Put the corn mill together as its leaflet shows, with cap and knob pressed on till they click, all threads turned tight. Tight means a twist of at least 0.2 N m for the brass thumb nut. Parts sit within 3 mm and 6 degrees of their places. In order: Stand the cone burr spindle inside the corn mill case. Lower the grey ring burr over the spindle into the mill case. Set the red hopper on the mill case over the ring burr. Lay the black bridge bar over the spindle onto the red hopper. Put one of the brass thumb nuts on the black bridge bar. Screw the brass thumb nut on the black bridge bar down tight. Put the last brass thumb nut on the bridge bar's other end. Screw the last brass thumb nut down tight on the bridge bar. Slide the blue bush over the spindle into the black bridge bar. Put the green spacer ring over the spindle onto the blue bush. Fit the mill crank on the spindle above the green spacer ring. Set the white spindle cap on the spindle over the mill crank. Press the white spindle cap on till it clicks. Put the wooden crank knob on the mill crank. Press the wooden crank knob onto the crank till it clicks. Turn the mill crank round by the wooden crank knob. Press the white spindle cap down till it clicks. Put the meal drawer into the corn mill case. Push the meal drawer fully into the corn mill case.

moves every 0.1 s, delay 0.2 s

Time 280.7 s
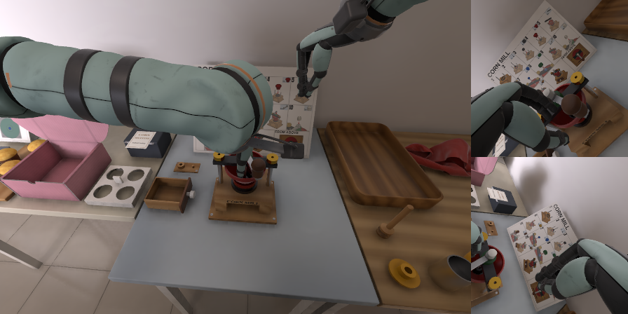C543 R528538334500600500459500591000t511535604i520540605m505542605e593493263 L500566318500600500491499400037t513485605i520435606m505436606e423518295

L514490500
L516494501
L513498502
L508500501
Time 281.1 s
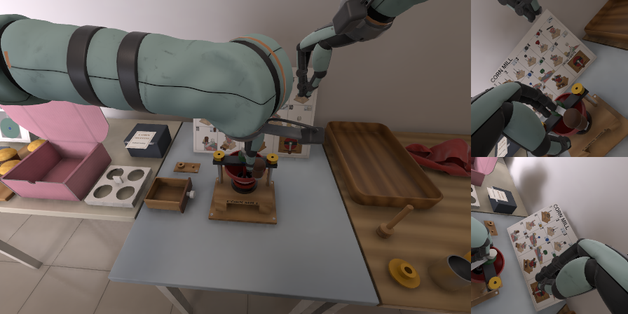C543 R528538334500600500459500591000t511535604i520540605m505542605e593493263 L506562318500600500491500400040t513487604i520434606m505435606e428515295

L503500499
hold
hold
hold
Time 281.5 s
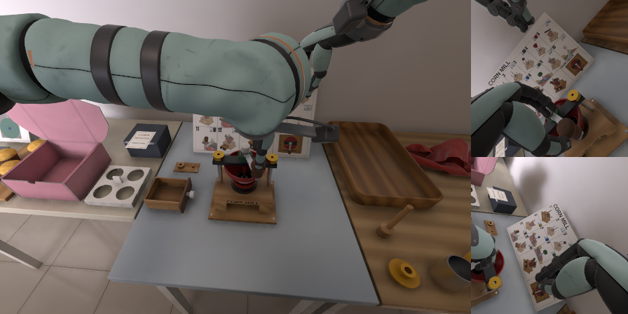C543 R528538334500600500459500591000t511535604i520540605m505542605e593493263 L508563319500600500491500400040t513487604i520434606m505435606e430516295

hold
L500501499i500501500
L500505500
L499509500
L499512499
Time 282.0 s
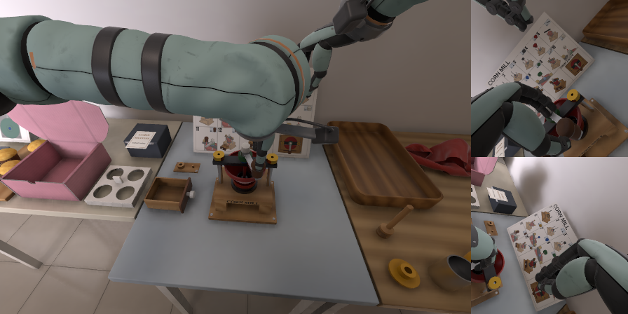C543 R528538334500600500459500591000t511535604i520540605m505542605e593493263 L508564319500600500491500400040t513487604i520435606m505435606e430516296

L500514499
Re499500502 L500513499e501514505
L500510499
L499506499
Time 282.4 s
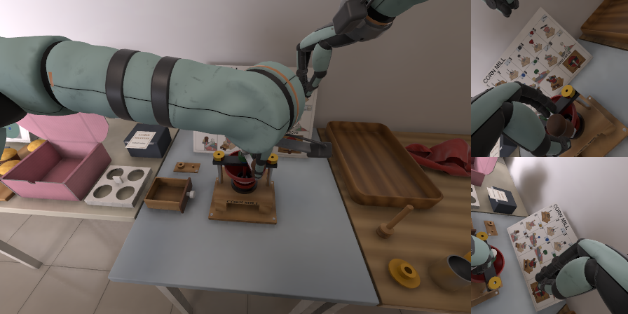C543 R528538334500600500459500591000t511535604i520540605m505542605e593493263 L508570319500600500491500400040t513487604i520435606m505435606e431521297

L499502499
hold
hold
Lt500497500i500504500m500503500
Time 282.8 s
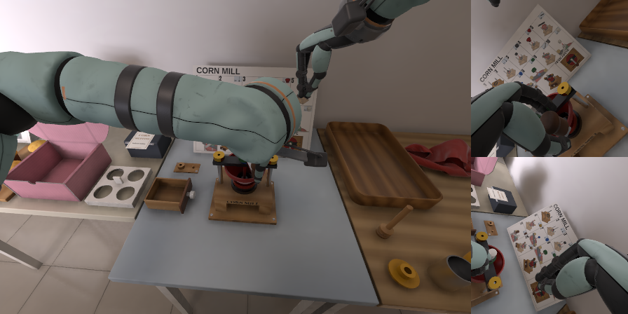C543 R528539334500600500459500591000t511535604i520540605m505542605e593493263 L508573319500600500491500400040t513487604i520435606m505435606e431522298

Lt500495500i500506500m500506500
Li500506500
Lt500495500i500506500m500506500
Lt500496500i500506500m500506500
Lt500496500i500507500m500506500
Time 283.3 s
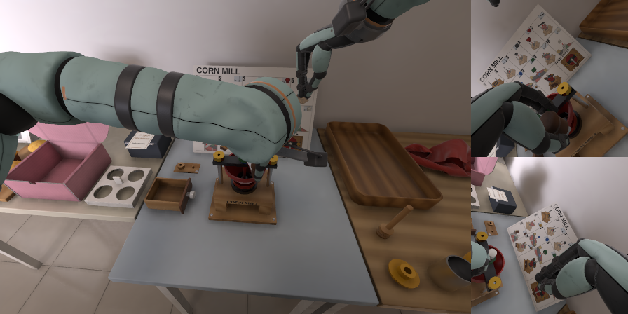C543 R528539334500600500459500591000t511535604i520540605m505542605e593493263 L508573319500600500491500400029t513482604i520441606m505441606e431522298

Lt500496500i500507500m500506500
Lt500496500i500507500m500506500
Lt500501500i500503500m500506500
Lt500496499i499503499m500502499
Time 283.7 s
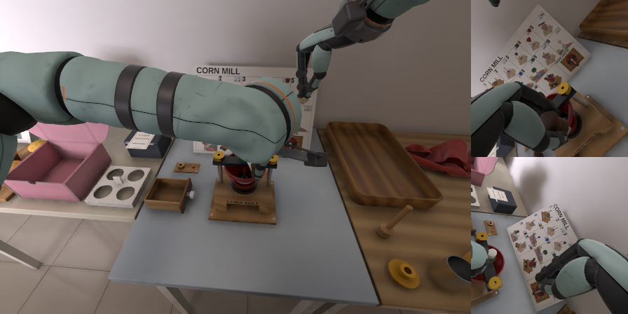C543 R528539334500600500459500591000t511535604i520540605m505542605e593493263 L508573319501600500491500400020t513479605i520448606m505447606e431522298

Lt501490498i499504498m500503498
Lt501485496i499505497m499504496
L499499498m499505497
L497499498500502500500t501487497i499507498m500507497
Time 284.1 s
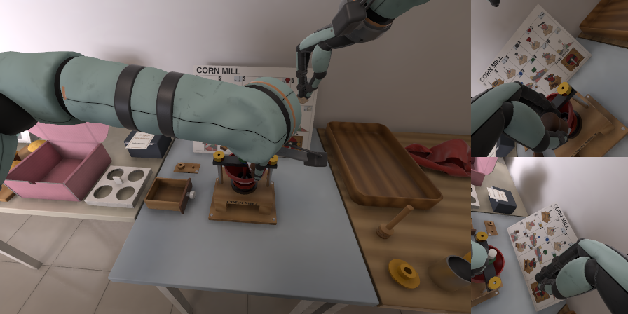C543 R528539334500600500459500591000t511535604i520540605m505542605e593493263 L508573319501600500491500400017t513478604i520449605m505448605e431522298

L495498498500504500500
L492498497500507500500
L490499497500509500500
L488499498500510500500
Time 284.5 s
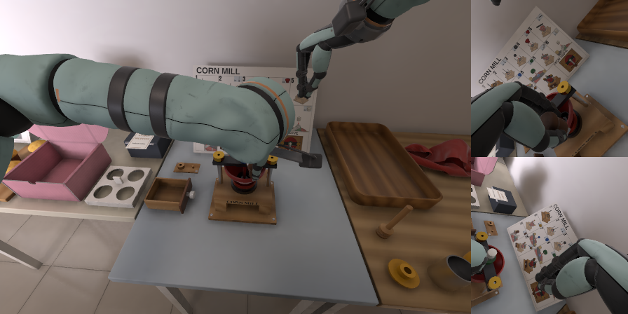C543 R528539334500600500459500591000t511535604i520540605m505542605e593493263 L506573319500600500484500401017t513478604i521450605m506447605e427524298

L487498498500511500500
L487498499500511500500
L488499500500511501500
L490499500500509500500
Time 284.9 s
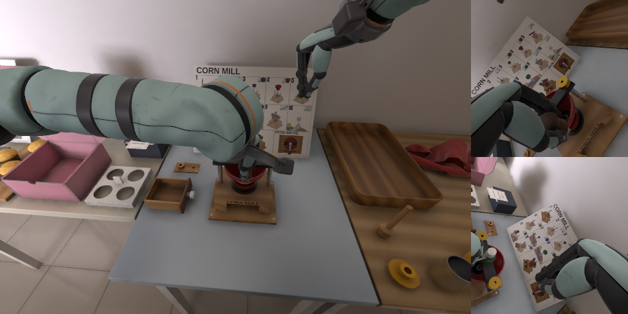C543 R528539334500600500459500591000t511535604i520540605m505542605e593493263 L501573318501600500468500405016t511478604i521451605m506447605e418528297

L492499500500507500500t504487496m499508497
L495499500500504500500
hold
L503499498500496500500
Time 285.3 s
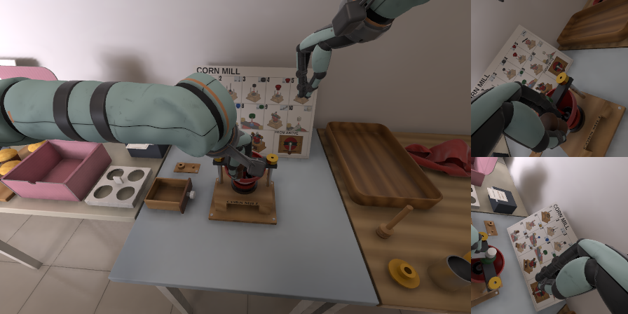C543 R528539334500600500459500591000t511535604i520540605m505542605e593493263 L498573319500600500458501409016t512478604i521451605m506447605e413531297

L507499497500492500500
L508498497500492500500
L506498498500494500500
hold
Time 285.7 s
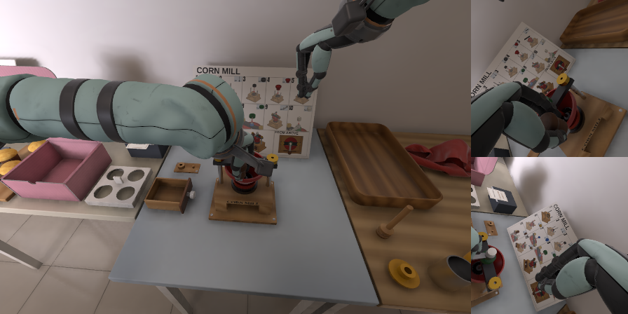C543 R528539334500600500459500591000t511535604i520540605m505542605e593493263 L500573319500600500466500406016t513478604i521451605m506447605e417529297

L500499499
hold
hold
L499497498
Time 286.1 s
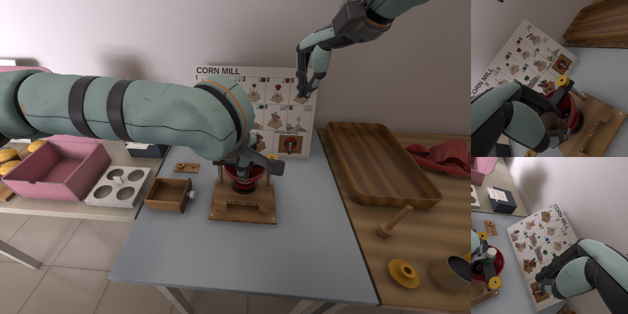C543 R528539334500600500459500591000t511535604i520540605m505542605e593493263 L501573319501600500468500405016t513478604i521451605m506448605e418528298

L500496498
L500496499
L499495499
Rt500503499 L499496498
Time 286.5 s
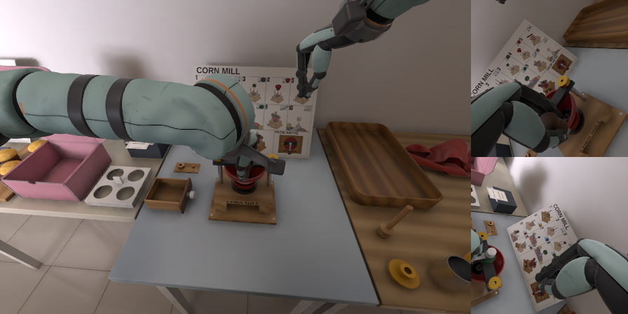C543 R528539334500600500459500591000t511535604i520540605m505542605e593493263 L501572318500600500468500405016t513478604i521451605m506448605e418528297

hold
hold
R512507498 L500500499t501491498i499504499m500506498
R525516498 L500502499t500497499i500502499m500502499
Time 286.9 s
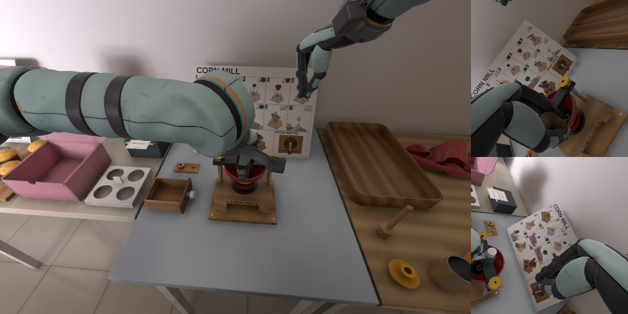C543 R528539334500600500459500591000t511535604i520540605m505542605e593493263 L501571318501600500468500405016t513477604i521450605m506447606e418527297

R534523498 L500501498t500501500i500499500m500499500
R538528498e525516491 Lt500501500i500499500
R532528499 Lt500501500i500498500m500498500
R521524498 L499496499t500502500i500497500m500498500
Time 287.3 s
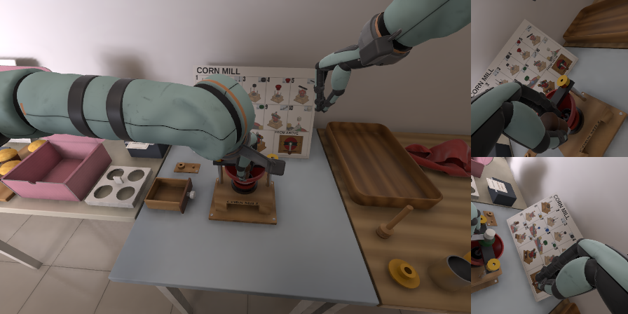C543 R541549334500600500459500591000t511535604i520540605m505542605e603500259 L501573318501600500468500405019t513479604i521449606m506446606e418528297

R510514498 L498488499t500506500i500492500m500493500
R502503499 L499478500t500510500i499486500m500488499
L499471504t500510500
L500469512t500506500e504491498
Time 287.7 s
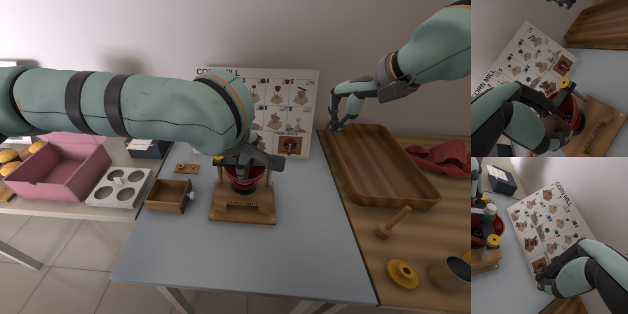C543 R547557334500600500459500591000t511535604i520540605m505542605e607504258 L501568319500600500468500405031t513484604i521442606m506440606e418525297

L501473526t500501500e507501502
L502482537
L502500535500500501500
L501516526
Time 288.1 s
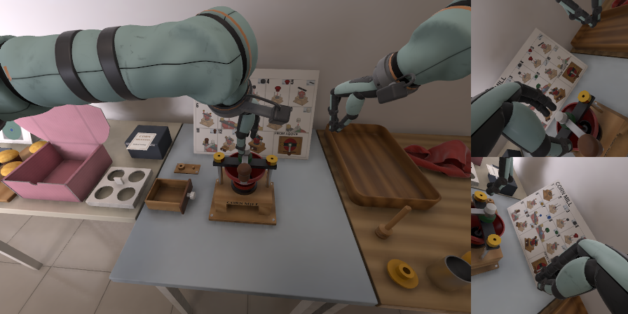C543 R547557334500600500459500591000t511535604i520540605m505542605e607504259 L502558330500600500468500405043t513489604i520434606m506433605e421524297

L500524513
L499524502
L499514498
hold
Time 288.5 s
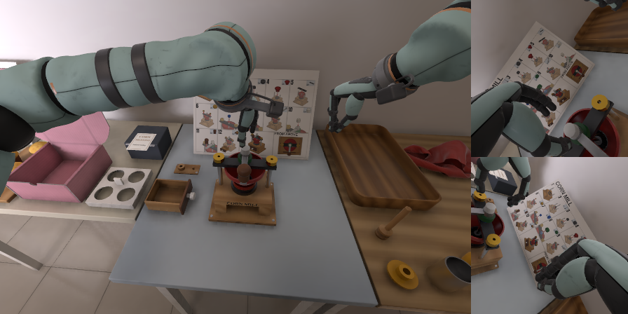C543 R547557334500600500459500591000t511535604i520540605m505542605e607504258 L503567337499600500468499405043t513489604i520434606m506433605e422531299

hold
hold
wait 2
R498498499
hold
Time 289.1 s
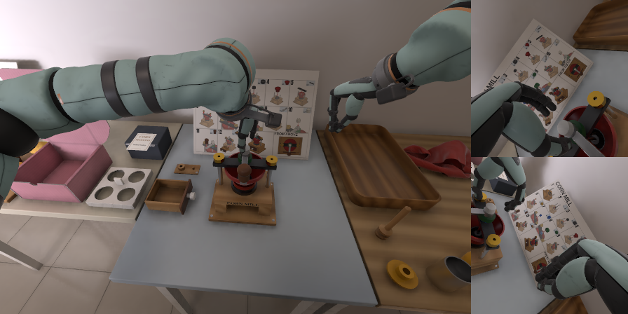C543 R547557334500600500459500591000t511535604i520540605m505542605e607504259 L503568337499600500468500405043t513489604i520434606m506433605e422532300

R498499499
hold
Rt500504499
hold
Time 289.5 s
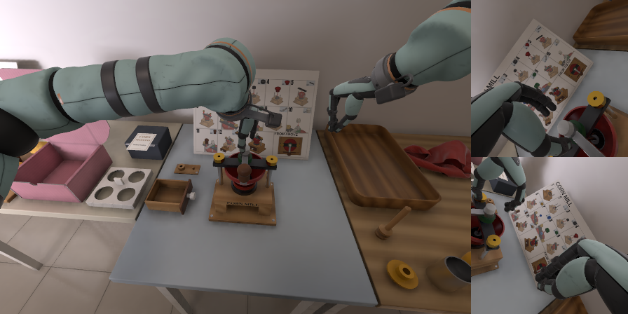C543 R547557334500600500459500591000t511535604i520540605m505542605e607504259 L503568337499600500468500405043t513489604i520434606m506433605e422532300

Lt500494500i500506499m500505500
Li500506499
Li500505500
Lt500496500i500504500m500504500
Lt500496500i500504500m500504500
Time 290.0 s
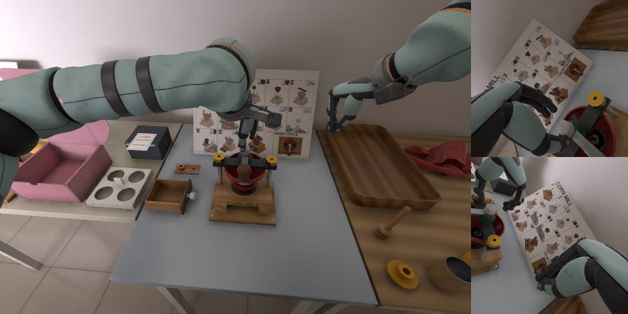C543 R547557334500600500459500591000t511535604i520540605m505542605e607504259 L503568337499600500468500405033t513484604i520439605m506437605e422532300

Li500504500m500504500
Lt499496500i500504500m500504500
Li500504500m500504500
Lt500496500i500504500m500504500
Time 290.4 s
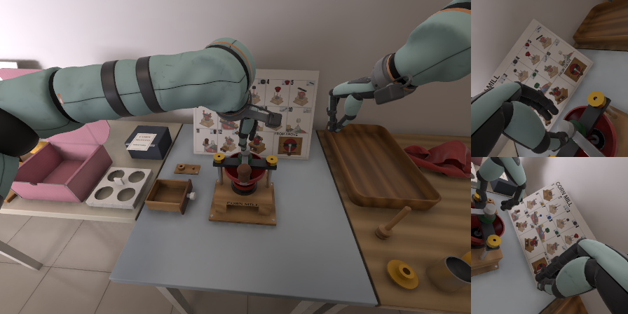C543 R547557334500600500459500591000t511535604i520540605m505542605e607504259 L503568337499600500468500405025t513480604i520444605m506442605e422532300

Lt500496500i500504500m500504500
Lt500496500i500504500m500504500
Lt500496500i500504500m500504500
Lt500496500i500504500m500504500
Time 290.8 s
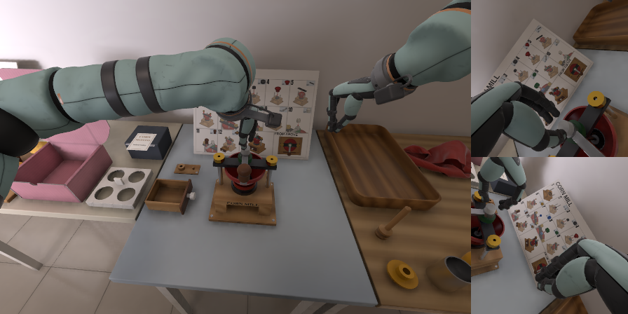C543 R547557334500600500459500591000t511535604i520540605m505542605e607504259 L503568337499600500468500405016t513476604i520448605m506446605e422532300

Lt500496500i500504500m500504500
Lt500496500i500504500m500505500
Lt500496500i500505500m500505500
Lt500496500i500505500m500505500
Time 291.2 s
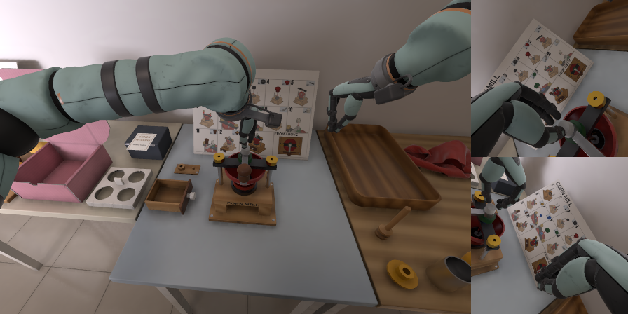C543 R547557334500600500459500591000t511535604i520540605m505542605e607504259 L503568337499600500468500405007t513471604i520453605m506451605e422532300

Lt500496500i500504500m500505500
Lt500496500
Lt500496500
L498500499t500499500i499501500
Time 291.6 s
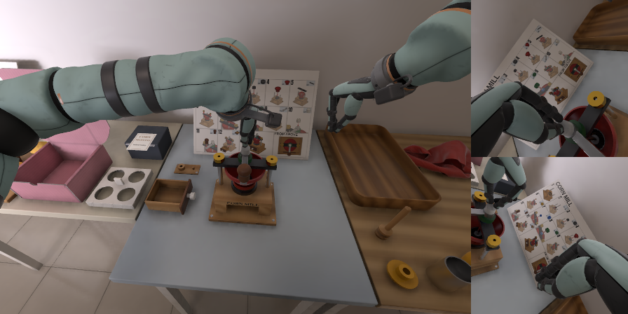C543 R547557334500600500459500591000t511535604i520540605m505542605e607504259 L503568337499600500468500405000t513467604i520457605m506457605e422532300

L498504499t500494498i499504499m499503499
Rt500503499 L499506499500500499500t501489496i498506498m499506497
L500506498t501486495i498508497m499507497
L499507498t501493498i499504499m500503499
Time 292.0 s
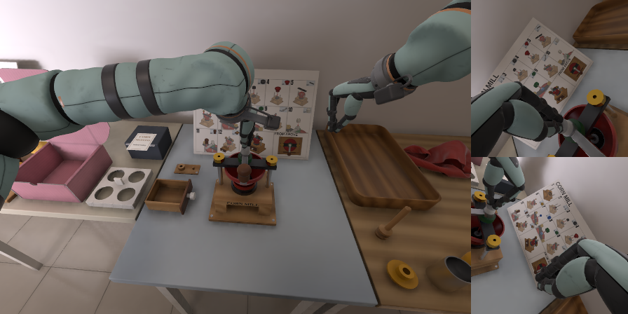C543 R547557334500600500459500591000t511535604i520540605m505542605e607504259 L502570337500600500468500405000t513465604i520458605m505459605e422533300

L499510499t501494498
L499511500
hold
L499511500
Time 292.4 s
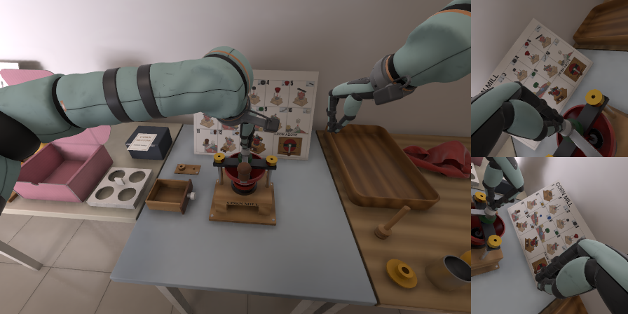C543 R547557335500600500459500591000t511535604i520540605m505542605e607504260 L503570338501600501468501405000t513465604i520459605m505460604e422534301

L499511500
R499498500
L499508500
L499502501
L499496501
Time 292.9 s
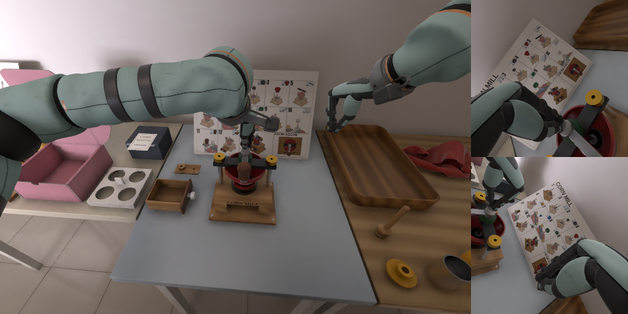C543 R547557335500600500459500591000t511535604i520540605m505542605e607504260 L503570338501600500468500405000t513466604i520459605m505460604e422534301

L499489500
L499487498i499502499m500501499
Lt501493498m500502499
Lt501491497i499503499
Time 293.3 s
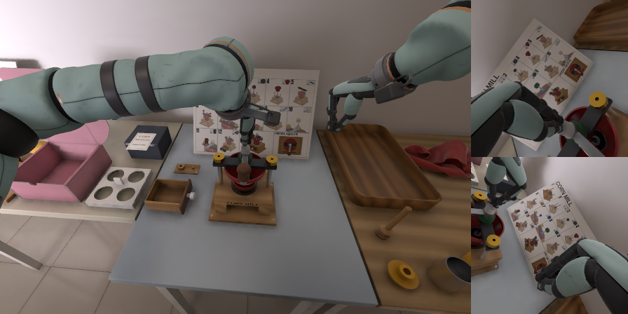C543 R547557334500600500459500591000t511535604i520540605m505542605e607504258 L503567338500600500468500405000t513466604i520460605m505460605e422531299

Lt501490497m499503499
Lm499503498
Lt501490496m499504498
hold
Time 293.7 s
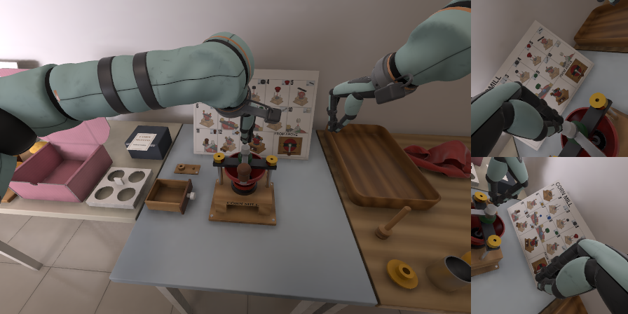C543 R547557334500600500459500591000t511535604i520540605m505542605e607504259 L503567338500600500468500405000t513464604i520459605m505459605e422531299

Lt501495498i499502499m500502499
Lt500498499i499501499m500501499
Li500501500m500500499
Lm499500500
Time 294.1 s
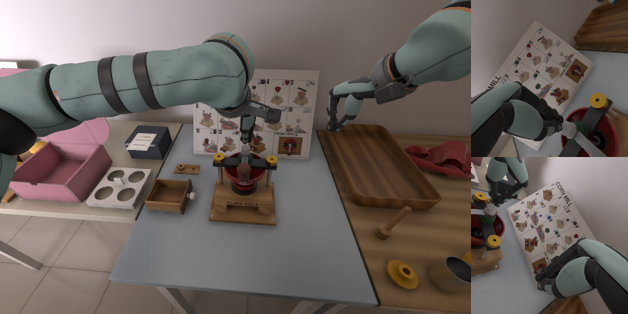C543 R547557334500600500459500591000t511535604i520540605m505542605e607504259 L503567338500600500468500405000t513465604i520460605m505460605e422531299

L493497499500504500500t500500499i502494502m500496501
L484494499500509500500t500512501i503485502m501486502
L474493498500514500500t500523501i501476501m501477501
L468494498500517500500t500524500i500478500m500476500
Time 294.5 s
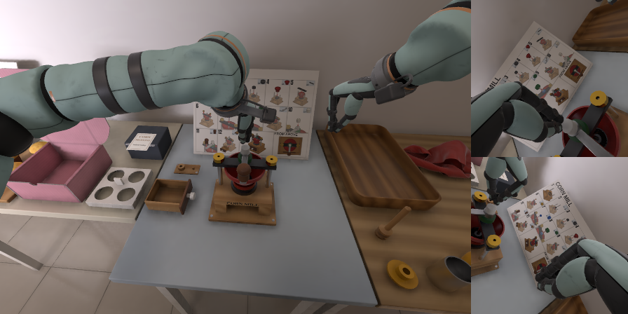C543 R547557334500600500459500591000t511535604i520540605m505542605e607504259 L499566338500600500462500408000t513467604i521455606m505455605e418532299

L466497498500518500500i498484498m500483499
L466502498499518500500t500508499i498490498
L467507498499519501500t500503500
L469511499500519501500
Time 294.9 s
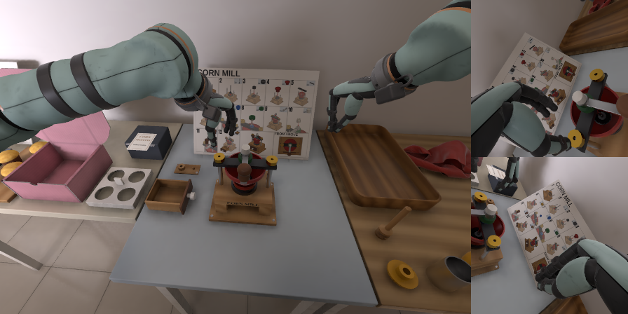C543 R547557334500600500459500591000t511535604i520540605m505542605e607504259 L486565337500600500439500421045t512489604i520433606m505432605e403538294

L472516499500518500500
L475520498500518500500
L479524498500519500500
L482526499500519500500
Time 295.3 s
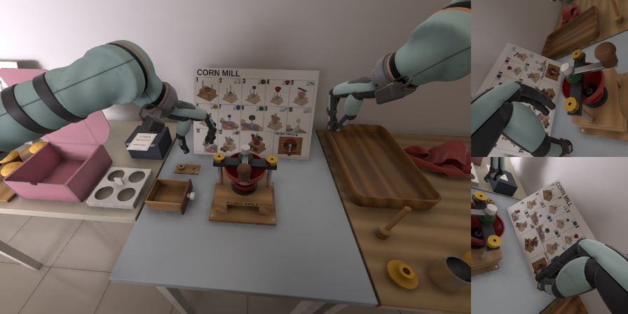C543 R547557334500600500459500591000t511535604i520540605m505542605e607504259 L473573337500600500419500441048t512491604i520431606m505431605e393547288

L486528499500519501500
L488530499499519501500
L491531499500519500500
L493531498500518500500
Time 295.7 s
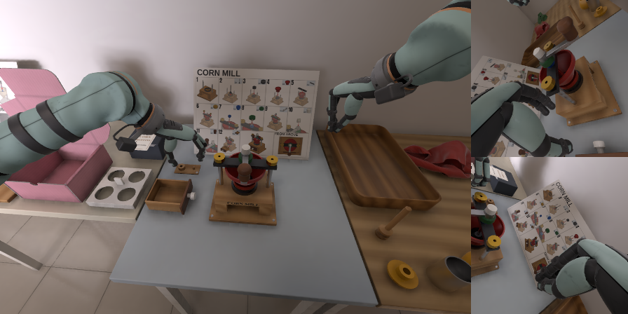C543 R547557334500600500459500591000t511535604i520540605m505542605e607504259 L466586337500600499405500467048t512491604i520431606m505431605e390557285

L495531498500518501500
L496531499500518501500
L498525499500515500500
L499516498500510500500
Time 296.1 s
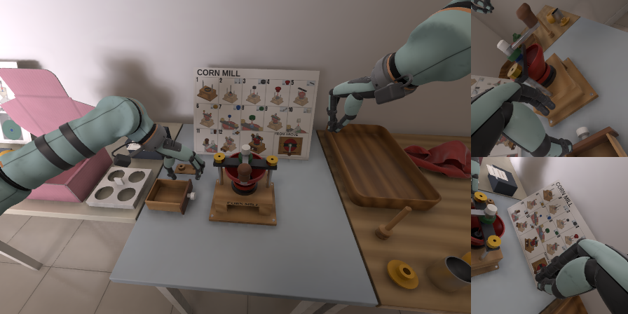C543 R547557334500600500459500591000t511535604i520540605m505542605e607504259 L464600337500600499400500495048t512491605i520431606m505431605e392566285

L500511498501508500500
L500511499501507500500
L500507499500504500500
hold
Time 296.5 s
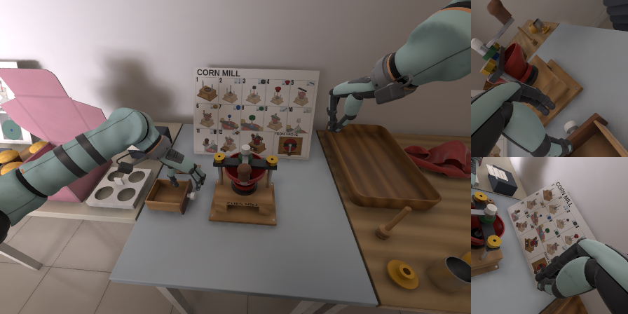C543 R547557334500600500459500591000t511535604i520540605m505542605e607504259 L463607337500600500400500509048t512491604i520431606m505431605e394571286

hold
L499506499
L499514499
L500518500
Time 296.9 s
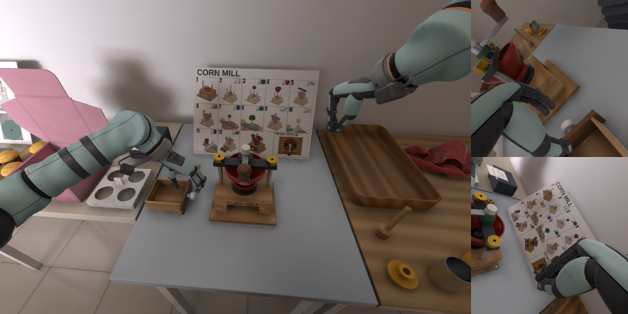C543 R547557334500600500459500591000t511535604i520540605m505542605e607504259 L463609337500600500400500510048t512491605i520431606m505431605e395572286

L500518500
L500513499
L499507499
hold
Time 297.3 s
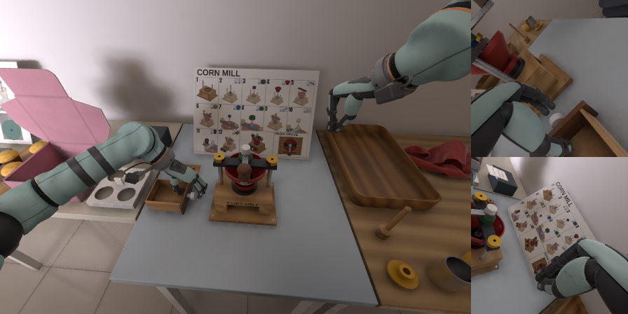C543 R547557334500600500459500591000t511535604i520540605m505542605e607504259 L463617337500600500400500510048t512491605i520431606m505431605e396576285

L500499499
hold
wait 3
L501498498
hold
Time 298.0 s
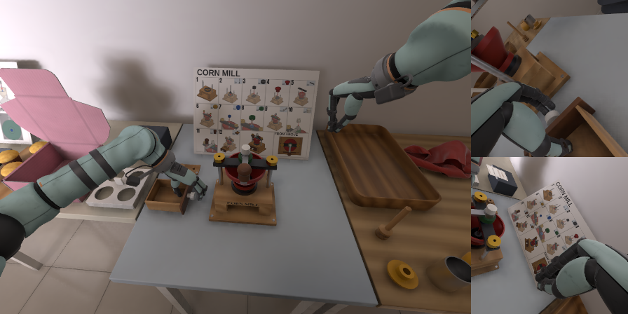C543 R547557334500600500459500591000t511535604i520540605m505542605e607504259 L463618337500600500400500510048t512491605i520431606m505431605e396576285

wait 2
Lt500494500i500504500m500505500
hold
Lt500494500i500505500m500505500
Lt500495500i500505500m500505500
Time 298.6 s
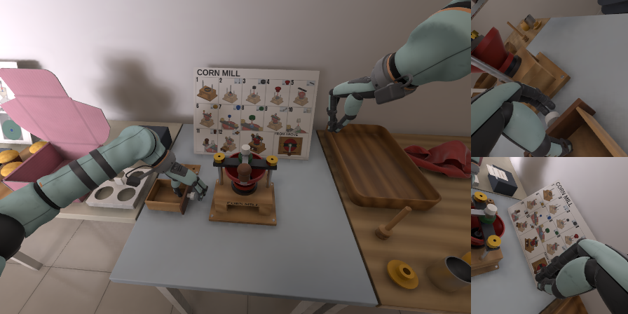C543 R547557334500600500459500591000t511535604i520540605m505542605e607504259 L464618337500600500400500510044t512489605i520432606m505433605e396576285

Lt500496500i500506500m500505500
Lt500496500i500506500m500505500
Lt500496500i500506500m500505500
Lt500496500i500506500m500505500
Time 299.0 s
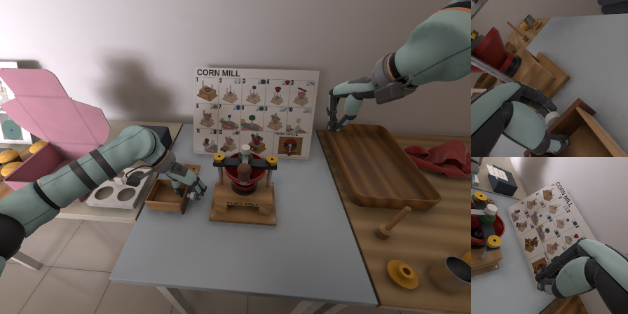C543 R547557334500600500459500591000t511535604i520540605m505542605e607504259 L464618337500600500400500510032t513483605i520439606m505439605e396576285

Lt500498500i500506500m500505500
Lt500496499i500503499m500501499
Lt501488497i500505498m500503498
Lt502480494i499507497m500506497
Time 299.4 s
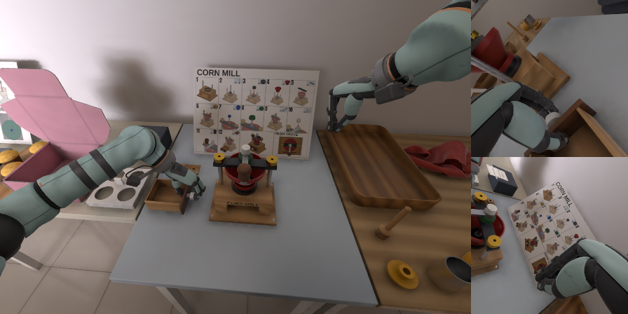C543 R547557334500600500459500591000t511535604i520540605m505542605e607504259 L464618337500600500400500510026t513482605i520443606m505443606e396576285

L500494498500501500500t502480494i499509497m499508497
L500485495501502500500i499510497m499509497
L500479485501505500500
L501480471500509500500
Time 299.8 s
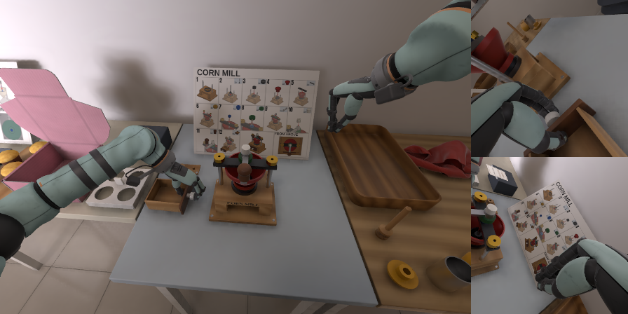C543 R547557334500600500459500591000t511535604i520540605m505542605e607504259 L464616336500600500401500511024t513479604i520443605m505443605e395575285

L502484460499512500500
L503488453500514500500
L503492451500514500500
L503497450499514500500e490504490
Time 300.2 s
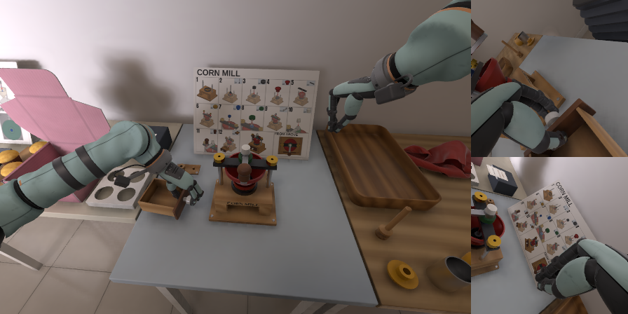C543 R547557334500600500459500591000t511535604i520540605m505542605e607504259 L464609323500600501403500525024t513479604i520443605m505443605e389572281

L502505455499514500500
L502515463499513500500
L501520475499510500500
L500521488
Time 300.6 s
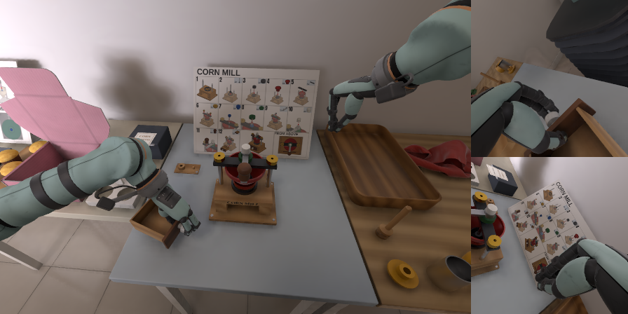C543 R547557334500600500459500591000t511535604i520540605m505542605e607504259 L465610303500600501410499544024t513479604i520443605m505443605e385575276

L500515497
L500506499
hold
hold
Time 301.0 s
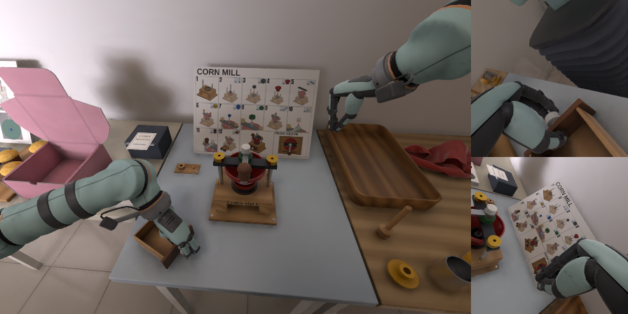C543 R547557334500600500459500591000t511535604i520540605m505542605e607504259 L465618299500600500413500550024t513479604i520443605m505443605e385579274

hold
Rt500501500i500503501m500501500 Lt501490498i499505499m500504499
Rt500489501i502512502m501512501 Lt499500500i500501500m500501500
Rt500477501i501524502m501523501 Lt500501500i500499500m500499500
Rt500474500i502528501m501524500 Lt500501500i500498500m500498500
Ri499519499m500518499 Lt500501500i500497500m500497500
